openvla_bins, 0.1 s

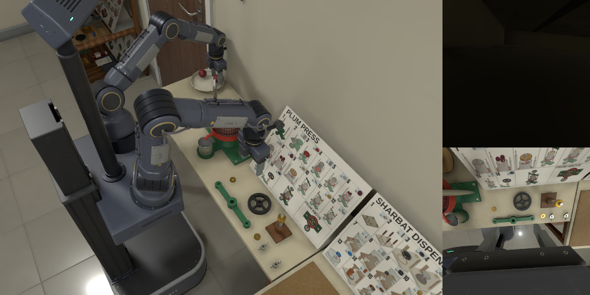R 100 51 1239, 1 63 78, 52 66 -54, 74. L -22 -337 1824, 1 63 77, 52 66 -54, 49. Base. Camera 1236, -1 -63 -78

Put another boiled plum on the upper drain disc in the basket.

128 128 128 128 128 128 172 128 128 128 128 129 128 109 128 128 128
